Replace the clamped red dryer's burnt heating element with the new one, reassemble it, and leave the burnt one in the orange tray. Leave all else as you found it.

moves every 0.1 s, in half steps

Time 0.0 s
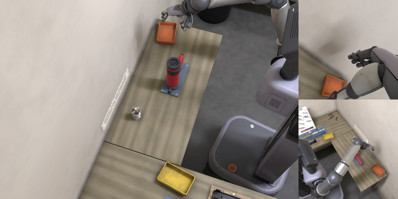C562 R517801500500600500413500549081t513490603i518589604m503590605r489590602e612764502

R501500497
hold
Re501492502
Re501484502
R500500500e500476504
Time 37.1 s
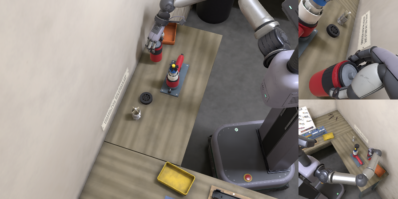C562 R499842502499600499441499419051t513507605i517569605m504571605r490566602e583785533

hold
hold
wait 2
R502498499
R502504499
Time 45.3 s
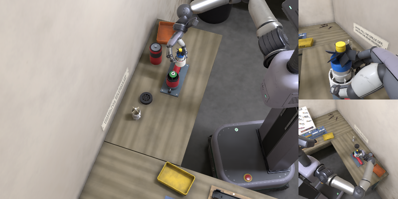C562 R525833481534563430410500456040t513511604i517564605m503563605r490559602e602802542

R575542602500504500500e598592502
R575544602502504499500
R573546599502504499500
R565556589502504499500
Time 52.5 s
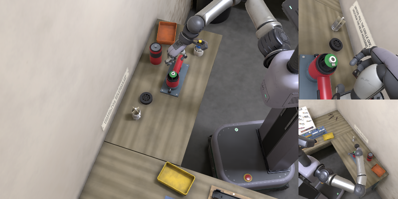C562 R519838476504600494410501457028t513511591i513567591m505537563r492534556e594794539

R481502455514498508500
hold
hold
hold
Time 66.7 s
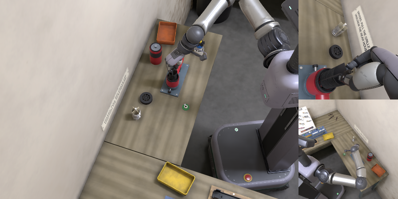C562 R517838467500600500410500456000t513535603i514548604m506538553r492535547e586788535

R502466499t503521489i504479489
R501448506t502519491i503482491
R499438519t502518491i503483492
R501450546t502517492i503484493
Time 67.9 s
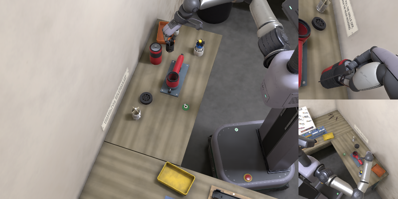C562 R514835506499600498410498456000t512534603i514548604m506538553r491536546e604802542

R492530622t502515494i502487495
R491530621t502514494
R490528616
R492526603
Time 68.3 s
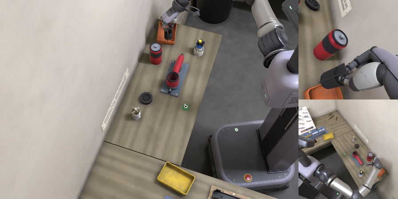C562 R513840527499600497410497456000t512534603i513548604m506538553r491536546e607804542

R493520589501500502500
R495516567
R497510548
R499504526
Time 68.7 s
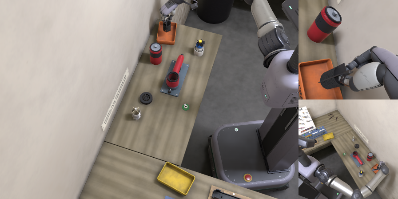C562 R512844541498600497410497456000t512535603i513548604m506538553r491536546e605803542

Rt502508497i501492497
R500498500t502503499i501496499
hold
hold
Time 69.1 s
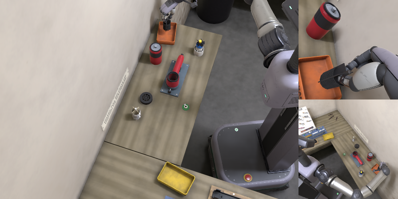C562 R512844542498600497410497456000t513533604i514549604m506538553r491536546e605803542

hold
R501514497
R501530497
R499544498
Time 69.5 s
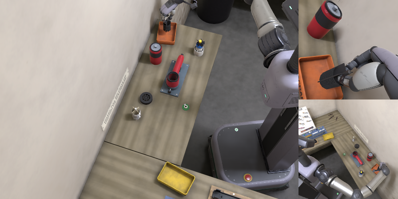C562 R512846542498600497410497456000t513533604i514549604m506538553r491536546e605803542

R499546498499502503500
R499540498
R501528497
R501514497
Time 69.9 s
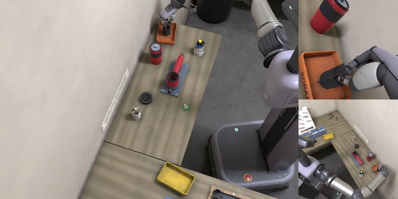C562 R511854542497600497410496457000t513533604i514549604m506538553r491536546e605804542

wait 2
Rt501506498i501494498
Rt501508497i501492497
Rt501507498i501493498
Rt500502499i500498499
Rt500499500i500501500
Rt500498500i500503500
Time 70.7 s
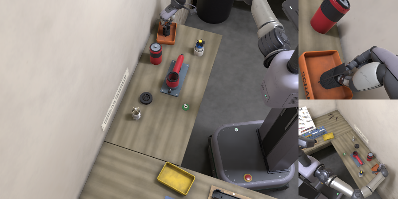C562 R511854542497600497410496457000t513532604i514550604m506538553r491536546e605804542

Rt500497500i500504500
Rt500497500
Ri500501500
Ri500499500
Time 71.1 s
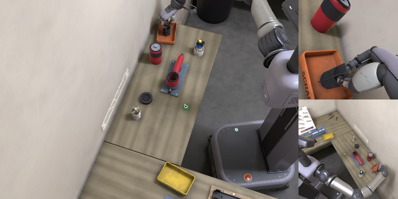C562 R511855542497600497410496457002t513530603i514552604m506538553r491536546e605804542

Rt501498500
R501492497i500499500
R502482499
R502466499
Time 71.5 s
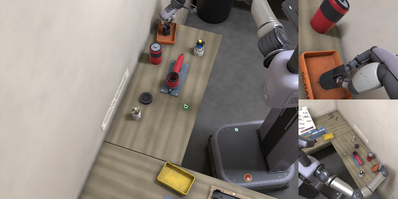C562 R512853542497600497410496457004t513528603i514551604m506538553r491536546e605804542

R502454499t499497501i499501501m500499504r500499503
R502450499m500499505r500499504
R502454499t499497501i499502501m500499505r500499504
R502468499m500500502r501499505
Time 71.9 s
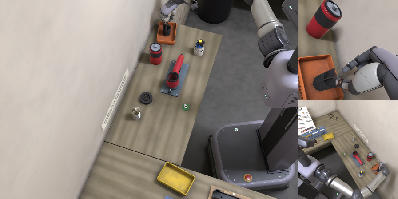C562 R512845542497600497410496457007t513525605i513553606m506536558r491535551e606804542

Ri500501500m500500502
Rt500499500r500499504
Rm500500502
Rm500500502
Ri500501500
Rt500496500i500506501m499500504
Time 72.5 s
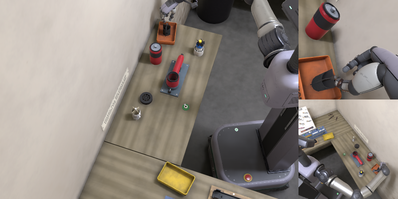C562 R512844542497600497410496457008t512524605i513554605m506536560r491533555e606804542

Rt500486502i501516502m499502518
Rt500474501i503525501m498524539
Rt500471498i503526498m498544539
Rt500479497i505518497m501546523
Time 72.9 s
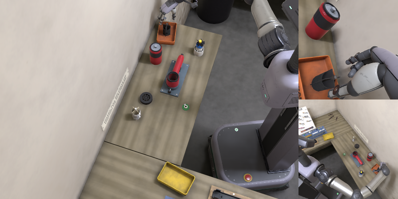C562 R512844542497600497410496457055t512501606i515580607m503557600r491533555e606804542

Ri505509497m502532505
Rm502515500
hold
hold
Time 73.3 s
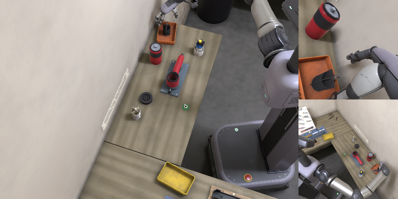C562 R512844542497600497410496457081t512490603i520586605m505589606r491533555e606804542

hold
R496494484t500508501i500498500m500496499
R491490468502502499500t500516501i500490500m500489499
R484482447502506499500t500515501m500489500
R479476431502508499500t500512500i500494498m500488500
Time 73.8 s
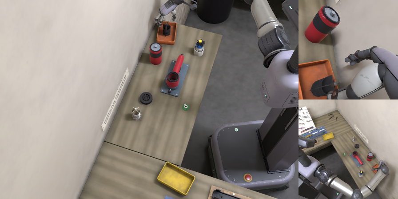C562 R510843538497600497409496458062t512503605i520576606m505580605r491533555e605803542

R473468412500510500500t500505500i500493499m500488500
R468464396500512500500t500506500i500496500m500493500
R466462384500514500500i500494500m500495500
R464466380500514500500t500502500i500499500m500499500
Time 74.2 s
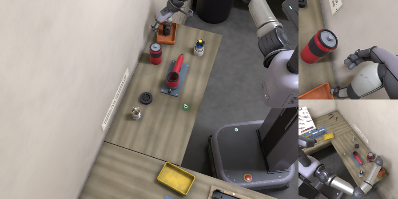C562 R505837522498600498407497464046t512511605i520570605m505569605r491533555e601799541

R463480376500514500500t501507499i500496500m500496499r500500499
R463496376500516500500t500501500i500499500m500499500r501500500
R462508374502516499500t500508499i500494500m500495500r500501499
R462512374500516500500t500498500i500499500m500500501r500500501e424456460
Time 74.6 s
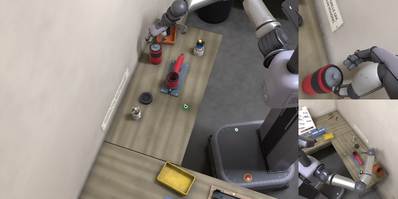C562 R498835501498600499404498473039t513515604i520567605m505566605r492534555e590790537

R462514374499514498500t500497500
R462516374499514498500m500502500
R461514375500514500500
R462514374500514500500
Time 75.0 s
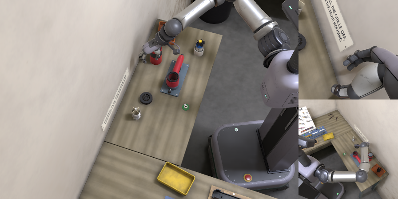C562 R491838479499600499402499481041t513513604i520566605m505567605r492533556e575783527

R463514376500516500500e418476413
R463514376500516500500e421484407
R463514376500516500500e426492399
R462514374500514500500e431496392
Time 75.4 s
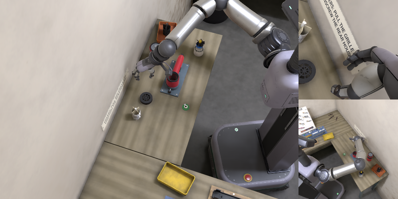C562 R485841458499600500400499490042t513512604i520567605m505567605r492533556e561779511

R463514376500514500500e440502387
R466512381500514500500e450506388
R470510395500512500500e459514397
R474508411500510500500
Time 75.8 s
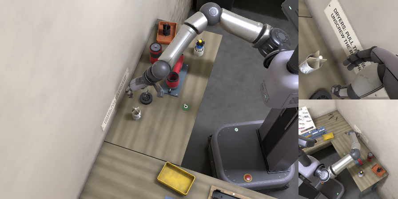C562 R478844438500600500400500499042t513512604i520567605m505567605r492533556e552780492

R482506432500508500500
R487504450
R493500472
hold
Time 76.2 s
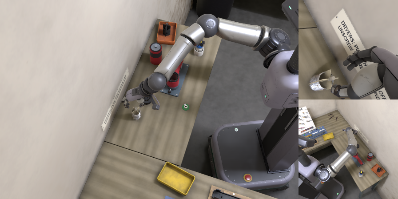C562 R475845428500600500400500502042t513512604i520567605m505567605r492533556e549782482

hold
R502498499
hold
R503500498t500505500i500496500m500496500
R503510498i500495500m500495500
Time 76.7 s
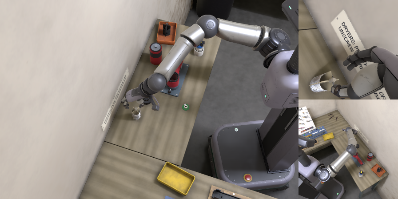C562 R475845427500600500400500502040t513513604i520566605m505566605r492533556e549782481

R504520500t500505500i500495500m500495500
R504534500t500501500i500499500m500499500
R503540501t500507499i500497499m500497499r500500499
R502540499t500501500i500499500m500499500
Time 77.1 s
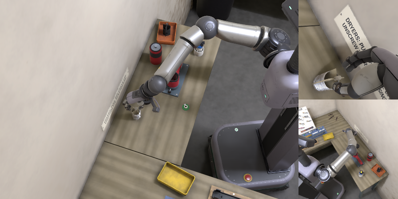C562 R475850428500600500400500502030t513518604i520561605m505561605r492533556e548784481

R502532499t500508498i500495499m500495499r500501498
R502518499t500501500i500499500m500499500r500501500
R502506499t501508498i500496499m500496499r500500499
Rt500496501i500502501m500501501r500500501
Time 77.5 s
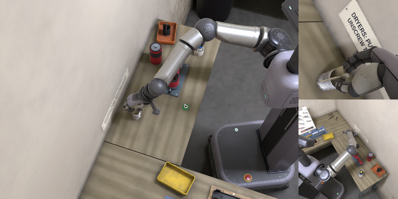C562 R475854428500600500400500502022t513524603i520558605m505558604r491534555e548786480

Ri500502501
Rr500500501
Rt500502501i500496500m500496500
Rt500504500i500495500m500495500
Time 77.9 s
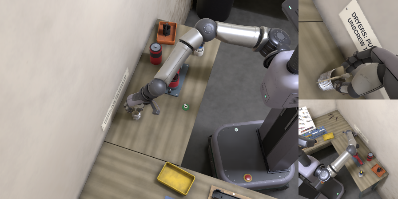C562 R475854428500600500400500502026t513520604i520559605m505558605r492534555e548786480

Rt500505500i500495500m500495500
Rt500505500i500495500m500495500
Ri500494500m500495500
Rt500504500i500494500m500495500
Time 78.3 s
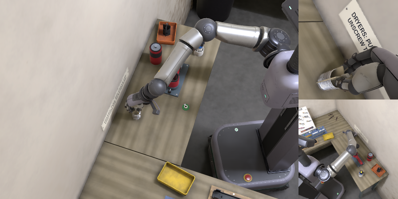C562 R475854428500600500400500502014t513526605i520552606m505552606r492534555e548786480

Rt500499500i500498500
Rt501509497i499497498m500497498r500500499
Rt502518494i499493497m499494496r500500497
Rt502524491i498490496m499491495
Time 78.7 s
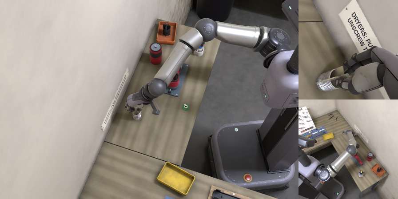C562 R475854428500600500400500502010t513527604i519550605m505550605r492534554e548786480

R502496499t502521491r500500498
R502490499t502520492i499489496m500490495r500500498
R503480501r500500498
R510464506500494500500t501519492r500500498e506486522
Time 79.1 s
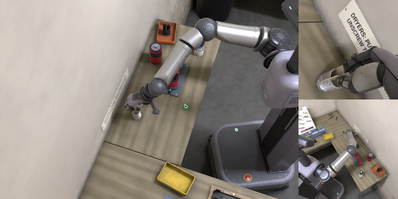C562 R475853428500600500400500502008t513529604i520549605m506550605r492534551e548785480

R521448516501490497500e511476540
R539438535500482496500i498490496r500501498
R556434553500478493500
R572436569500474493500
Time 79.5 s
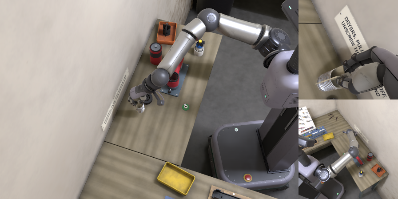C562 R480844433502600500400502493008t513529604i520549605m506550605r492535549e551780490

R582440580500472493500r500501498
R590444585502470492500e568478618
R593448585502470492500e574494617
R593452585502470492500
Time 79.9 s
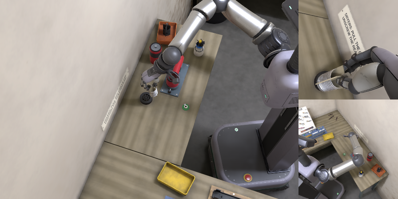C562 R495834447506600501403506477008t513529604i520549605m506550605r491536547e562775510

R590458585502472492500
R581476578504474491500
R571492568502478492500
R555504552503482494500
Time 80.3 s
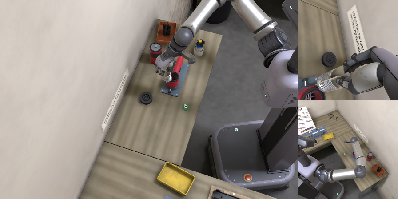C562 R509829461510599504408510462008t513529604i520549605m506550605r491536547e575778526

R540506537502488496500
R525506520502492496500
hold
hold
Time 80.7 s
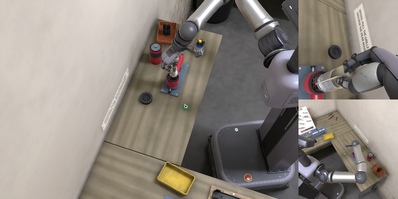C562 R515830466511599505411512456008t513529604i520549605m506550605r491536547e580781530

Rt503519492m498489495
hold
R499502498
R501516497499500503500
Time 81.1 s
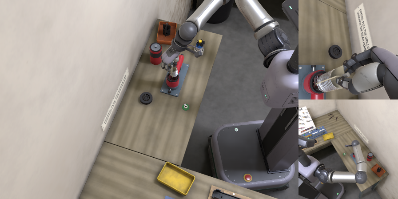C562 R515830466512599505411513456008t513529604i520549605m505549605r491536547e580781530

R502530499500500504500
R502530499
R502522499
R499512494
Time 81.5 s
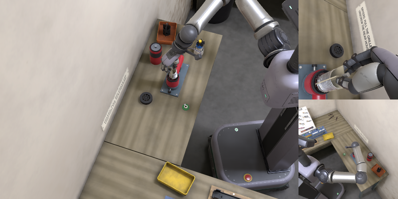C562 R515835466510599505411511456008t513529604i520549605m505549605r491536547e580782531

R498506488
hold
R496498493
R495498499
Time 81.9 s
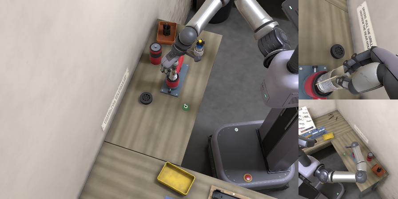C562 R514836465510599506411511456008t513529604i520549605m505549605r491536547e579782530

R494498501
R494500501
hold
R500504500499500505500
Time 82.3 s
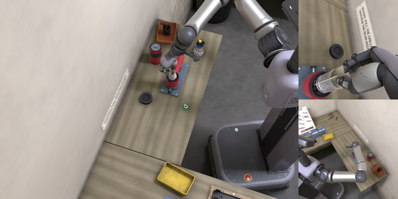C562 R513836466510599505411511456008t513529604i520549605m505549605r491536547e579782530

R505506501496500509500
R514510504493500516500
R520514507490500519500
R521522509490500519500
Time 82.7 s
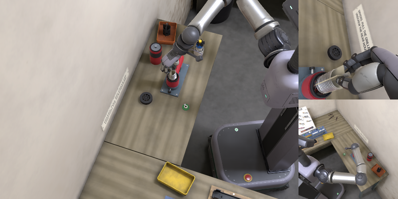C562 R514837466502600502410502456007t513529603i520549605m505549605r491536547e583784533

R518528508491500517500
R512526505494500510500
hold
R503516501
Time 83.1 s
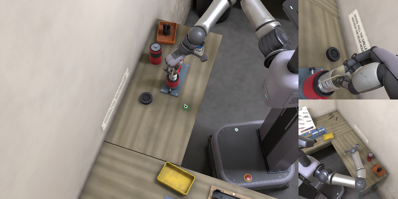C562 R516838467493600497410493456007t514529603i520549605m505549605r491536547e587789536

R503514501
Rt501519493
R503514501
R503524501
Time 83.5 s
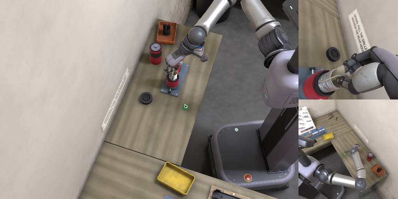C562 R516839467493600497410492456007t513529604i520549605m505549605r491536547e588789536

R503536501
R500546500
R500550500
R500550500
